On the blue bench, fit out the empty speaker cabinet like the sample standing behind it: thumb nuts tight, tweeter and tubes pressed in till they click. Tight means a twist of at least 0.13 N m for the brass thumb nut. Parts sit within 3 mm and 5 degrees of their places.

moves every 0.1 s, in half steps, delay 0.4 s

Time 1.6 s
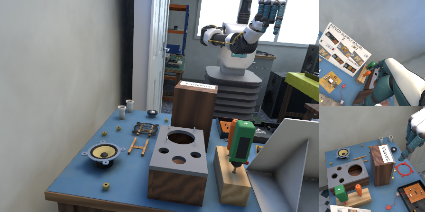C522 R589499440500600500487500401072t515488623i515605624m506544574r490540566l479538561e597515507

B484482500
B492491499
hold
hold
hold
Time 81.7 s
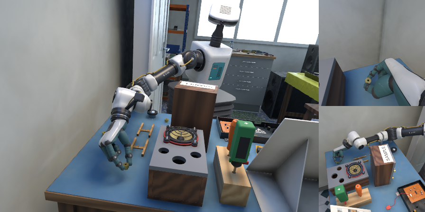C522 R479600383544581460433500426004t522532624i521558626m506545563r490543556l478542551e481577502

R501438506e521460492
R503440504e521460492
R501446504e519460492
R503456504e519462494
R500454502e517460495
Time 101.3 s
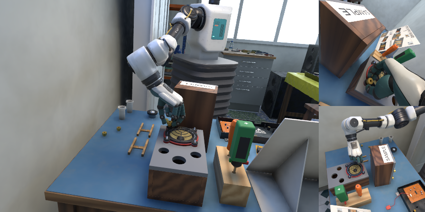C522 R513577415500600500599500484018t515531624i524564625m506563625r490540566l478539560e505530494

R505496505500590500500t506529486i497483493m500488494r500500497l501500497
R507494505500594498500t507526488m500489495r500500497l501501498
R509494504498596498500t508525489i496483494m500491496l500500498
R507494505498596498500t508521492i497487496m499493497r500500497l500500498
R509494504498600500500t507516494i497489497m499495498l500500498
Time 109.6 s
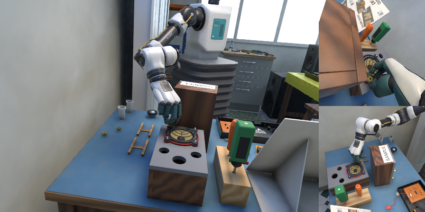C522 R513577416500600500551500414000t511543621i525564626m505550620r490541559l479540554e488540513

Rt505500500i498494498m501512505r499501500
Rm500501500r500500501l500500501
Rt504507498i499494498m500495497
R502496502500498500500t502504499i499497499m500497499
R504496501500496500500t500501500i500501500m500502501r500500499l500500499
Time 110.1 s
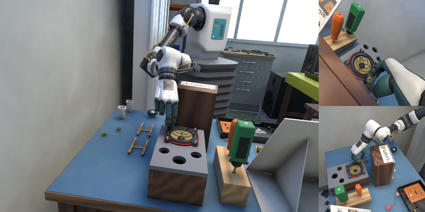C522 R514577416500600500501500400010t514537623i524563625m506561625r490542556l478541551e495549517

R502496502500474500500t500498500i500503500m500506502
R502498500500440502500t500498500
R498498500500412502500
R498498500500404500500i500499500
R498496500502404500500t501498500
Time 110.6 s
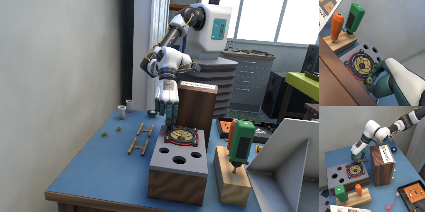C522 R514577416500600500502500400012t513536624i523563625m506561625r490542557l478541552e495549517

R498496500502404500500t501497500r500498503l501498502
R500494500500406500500
R500494502500412498500r500499502
R502496502500418498500i500498500m500499500r500500501l500500501
R503496504500434500500i500497500r500501501l500500501
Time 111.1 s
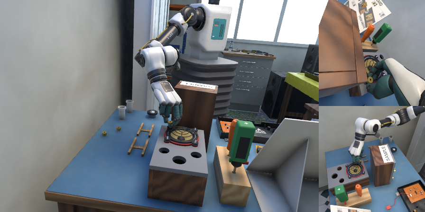C522 R513577416499600500566501425017t514533623i524565625m506565626r490542556l478541551e489540512

R503496506500460500500
Ri500497500l500500501
Rr500500501l500501501
hold
Rt500502501i500498499m500495499r500499506l501499505
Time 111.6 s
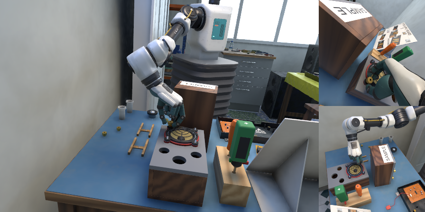C522 R513577415500600500598500481018t515531623i524564626m506564626r490540559l478539554e503531496

R503496504498502502500l501499505
R503496504498508500500t500503501i500499500m500499500
R501496504500532500500t501506498i499495499m500496498l500500501
R499494504500558500500t502516494i498490497m499492496r500501498l500500498
R499496506500580500500t502518492i498489496m499490495r500500497l501500497
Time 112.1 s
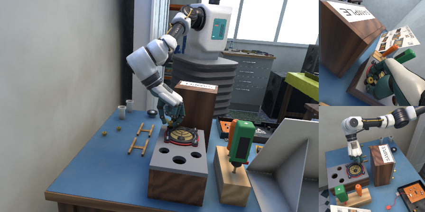C522 R513577415500600500599500484016t515532624i524563626m506563626r490540563l479539557e505530494

R501494506498590500500t502515494i498489496m500493497
R503494506498596500500t502517492i498487495m500491496r500500497l501501497
R505494503498596500500t503520491i497485494m500490495r500500497
R505494503498596500500i497486495l500500498
R505494503498596500500r500500497l500500498
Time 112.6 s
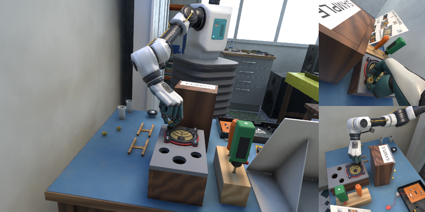C522 R513578416500600501585501447008t515537623i524561625m505559624r491540564l479539557e496536503

R502492502498582498500t503517493i497488496m500492497l500500498
R502492502498548498500t503518493r499500497l500501498
R500492502500518500500t503515494i498490496m500493497r499501498l500501498
R500494502t503508498i499493498m500497499
Rt502507498i499494498r500501499
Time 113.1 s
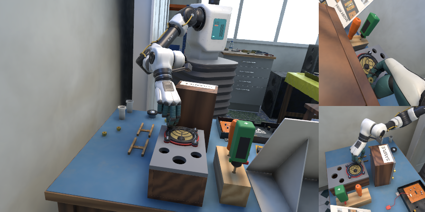C522 R514578416500600500523500403007t514537622i524560625m506559624r491540560l479540554e490545516

Rt502505498i499495498m500498499r500501499l500501499
Rt500503499i499498499m500499499l500501500
R500494502500494500500t500500499i500501500m500501500r500500501l500500501
R500494502500464500500t500498500i500503500m500503500r500499501l500499501
R500494502500430500500
R498496502500410500500
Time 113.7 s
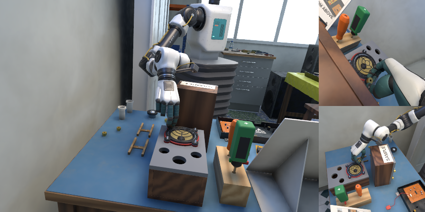C522 R514577416500600500510500400009t515536623i524560625m506559624r490541557l479541552e494548517

R498496502500406500500
R500496500500406500500
R500496502500408500500
R502496502500412500500
R502496502500416500500
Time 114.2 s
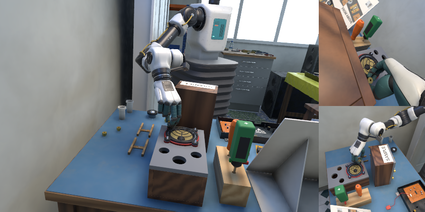C522 R514577416500600500545501411014t515533623i524564625m506562624r490540558l478540552e489542515

R502496502500426500500i499498500
R503496504500454500500
Ri500499500
hold
R499494506
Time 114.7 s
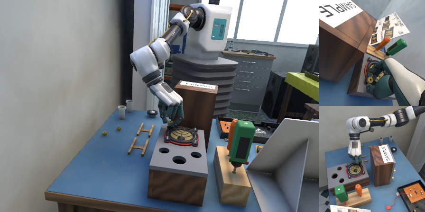C522 R513577415499600500593501464015t515533623i524564625m506562624r490540558l478540552e499535500

hold
hold
R503496504500502500500t500499501i499498500m500501501r500500504l501499504
R505496503500508500500t501501500i499497499m500499500r500500508l501499507
R503496504498534500500t502516495i498490497m499492497r500500505l501499505
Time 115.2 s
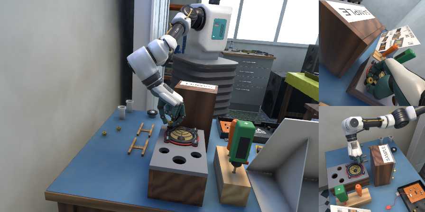C522 R513577415500600500599500484015t515533623i524564625m506562624r490540558l478540552e505530494

R501496504498560500500t504532485i497483493m499484492r500501500l500501500
R499496506500580500500t505536481i497482492m499483491r500500497l501500497
R503496506500590498500i497480491r500500497
R505494505498596500500t508534480i497478490m499485492r500500497l501501498
R507494505498596500500t508534482i497477491l500500498
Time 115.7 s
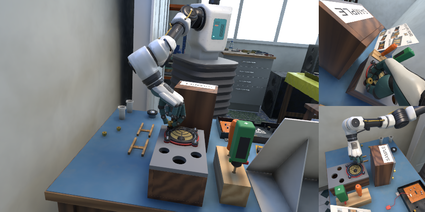C522 R514577415499600500597501476012t515534623i523561625m506561624r490540564l479539558e502532496

R507494503498594500500t507529486i496479492m500489495r500501497l500500498
R508494500498596498500t508524488i495484494m502499500l500500498
R508494498498578498500t510516494i493488496r500501497l500501498
R506494497500546500500t509509497i496489496m501505502
Rt507504499i496490497m501507504l500501499
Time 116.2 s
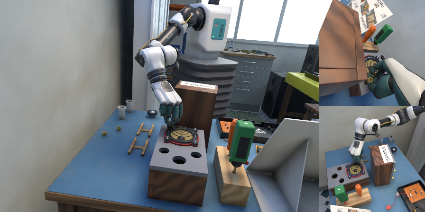C522 R513577416499600500557501418001t512540621i526561624m503551620r490541560l479540554e489541513

Rt506502500i497492498m501509505r499501499l500501499
Rt505500500i498493498m501511506
Rt502500500i499495499m501509505
R504498499500498500500t500501499i500498499m500503501r501500500
R504500499500490500500t498500500i500501500m500501500r501499500l500499501
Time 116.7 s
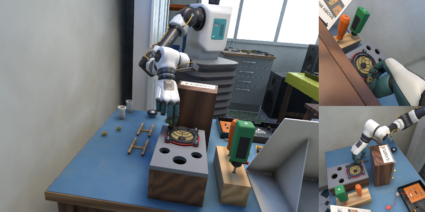C522 R514577416500600500509500400002t514538623i525563626m505548619r490541557l479541552e494548517

R502500500500460500500t498498500i500503500m500503500
R502498500502428500500i500504500m500504501
R500498500502410500500
R502498500500406500500i499500500m500505503
R502498500500406500500i500498500m500506503
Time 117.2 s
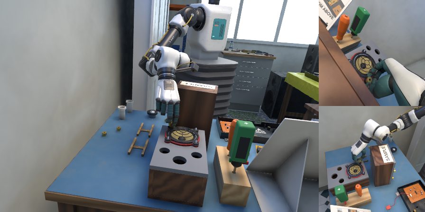C522 R514577416500600500511500401005t516536623i525564626m505548618r491542556l478542551e493548517

R502498500500406500500m500507504
R504498499500410500500m500508504
R504498501500416500500m500508504
R505498503500430500500m500509504
R505498505502458500500i499498499
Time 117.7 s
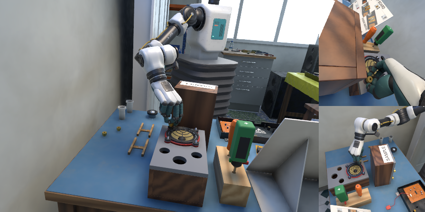C522 R513577416499600500570501429009t515534623i524567626m505548617r491541556l478541552e490539510

Ri499498499m500508504
hold
R502500508500500502500
hold
R503500507t500500501i499498500m502513509r499499507l501499506
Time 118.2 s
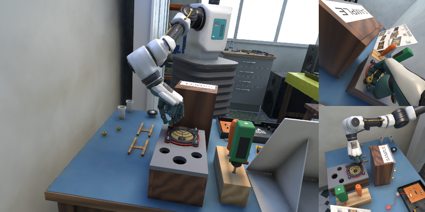C522 R514577415500600499598499482009t515534623i525566626m505551618r491541556l478541552e504531494

R504502509t501506499i499495499m501510507r499499509l501498507
R504504511502506502500t503521492i498487496m501502503r499500506l501499505
R502508512502528502500t505535482i497480492m500493497r500501499l500501499
R500508512502556502500t504529485i497483493m500494497r500500497l501501497
R500508512502578502500t504522491i498486496m500495499r500500497
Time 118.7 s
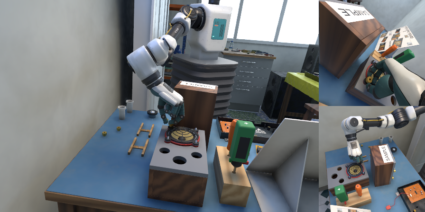C522 R514577415500600499599500484010t515534623i524566626m505552619r491541557l478540553e505530494

R502510512502592500500t504516493m500496499r500500497l501501498
R504508511502596500500t503515494l500500498
R506510511502598498500t503511496i498487496m500496499r500501497l500500498
R506510509502596498500t502505499i498491497m500499501r500501497l500500498
R505510507500598498500t502501500i498493498m500501501l500501498
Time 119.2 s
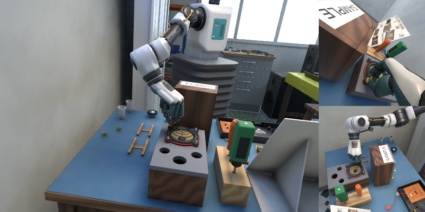C522 R514576415499600499590500455000t514545620i524563625m506554621r490540561l479540555e496536503

R507510507500586500500t502498501i498495499m501503502r500501498
R505510505500554500500t502497501i499496499r500501499
Rt501495502i499496499m501504502r500501501l500500501
Rt501494503i499496499r500500503
Rm500505503r500499504l501499503
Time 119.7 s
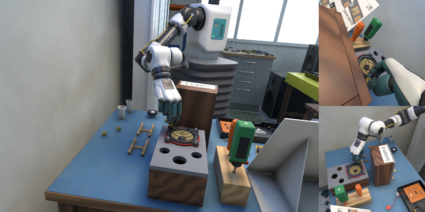C522 R514576416500600500533500406000t514545621i525562625m505554622r490542557l478541552e490544515

Rt501494502r500499502l501500502
R505510503502502500500t501492502i499498499m500504502r500500502l500500502
Rt501488502i500501499m500507501r499500503l500500502
R503510504t501484503i500503500m500509501r500500504l500500503
Rt502484503l501498504
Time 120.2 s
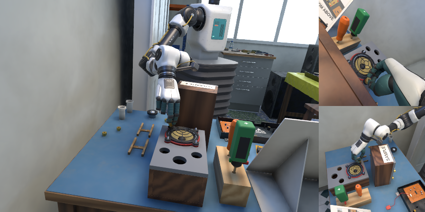C522 R514576416499600499510499401000t514544622i524563626m506556623r490542559l478541553e494548516

Rt502481504r500500502
Rt502480504i500501500r500500502l500499502
Rt501488502l500500501
Rt499500500r500499501
Rt499504500r500499501
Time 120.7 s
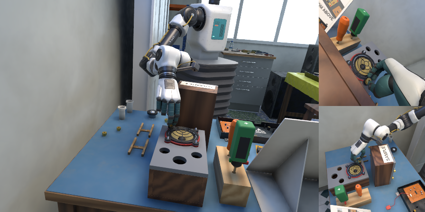C522 R515576416500600499510499401010t514541621i524565626m506565625r490541563l478540557e494548516

Rt499505500i500501500
Rt500503500
hold
hold
hold
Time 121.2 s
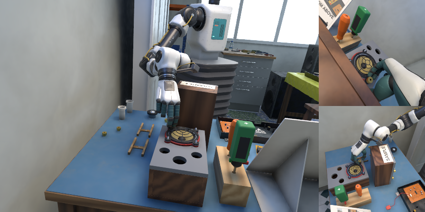C522 R514577416500600500510500400027t515524625i524566626m506566625r490541565l479539559e494548517

hold
R502498502
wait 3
R502498502500464500500t500503499i500499500m500499500
R500498502500428500500t501508498i499496499m500497499r500500499l500500499
R498496500500404500500t501514496i499494498m500494498r500500497l501500497
R498496500500404500500t501515496i499493498m500493498
R500494500500404500500t499495502i501501501m500501501r500500501l500500501
R500494502500406500500t499491502l500500502
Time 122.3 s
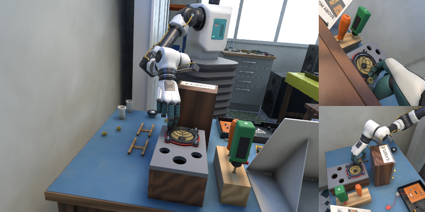C522 R515578416500600500515500401023t515528625i524566625m506566625r490540566l479539559e493548516

R502494502500408498500t499490503m501504502
R502496502500414498500t500495501m501502501r500500501l500500501
R502494502500428500500t500499500
R503496504500458500500t500501499m500500499
R503496504
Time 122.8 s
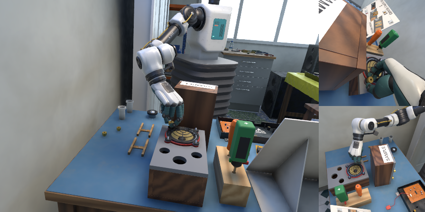C522 R514578416499600500580501440017t515532624i524565626m506564625r490540565l479539559e492538507

Rt500501500
hold
hold
hold
R503494504t500505500i499494500m500496501
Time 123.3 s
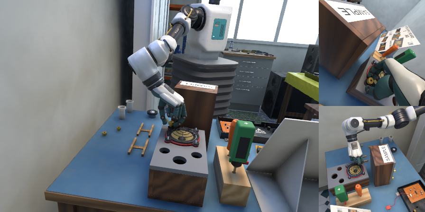C522 R514578415500600500599500484022t515528624i524565626m507565625r490540566l478539559e505531494

R503494504500508500500
R503494504500534502500m500495500
R501496504500560502500t500503499i500497499m500499499
R499496506498580500500t500501500i500498499m500498499
R501496506498588498500
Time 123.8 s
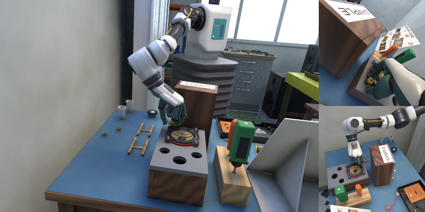C522 R514577415500600500599500483017t515531625i524563626m507563626r490540566l478539559e505531494

R503496506498592498500i500497499m500499500
R503496504498592500500t500505499i499495499m499497499r500500499l501500499
R502496502500594500500t501509497i499494498m499495498r500500497l501500497
R502496502500598500500t501506498i499496499m500496498
R502496502498582500500t500503499m500497499r500500497
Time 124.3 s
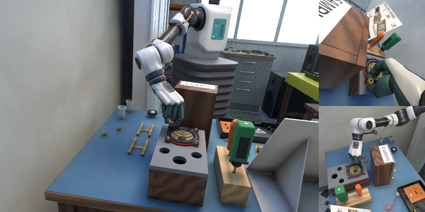C522 R515577416500600500575501434012t515534625i524561626m507562626r490540566l478539559e492538507

R502496502498550500500t500502499i499497499m500499499r500500497l500500498
R500494502l500501498
Rr500501498
Rt501504499m500498499
Rt501505499m500497499
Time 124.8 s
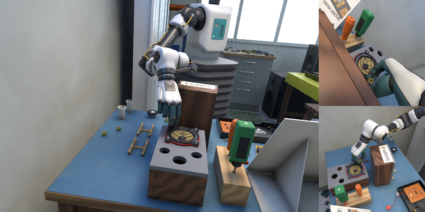C522 R515577416500600500513500401010t515535624i524559626m506561625r490540562l479539557e493547516

R500496502500498500500t500502500i500499500m500499500
R500496502500492500500t500499500i500501500m500501500r500499501
R498496502500464500500t500496500i500503500m500504500
R498496502500430500500
R498496502500410500500m500502500
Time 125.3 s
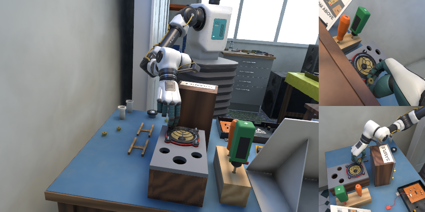C522 R515577416500600500509500400011t515535624i524560626m506561625r490541560l479540555e495549516

R500496502500406500500t500499500m500499500
R500496502500404500500
R500496500500402500500
R502494500500406498500
R502496502500416500500
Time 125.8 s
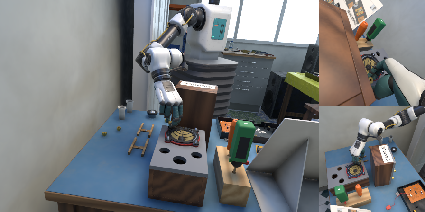C522 R514578416499600500551501414018t515531624i524563626m506565625r491540561l479540555e490543514

R503494504500430500500
R503494504500458500500i500501500l500500501
Rr500500501
Rt500499500r500500502l500500502
Rm500501500
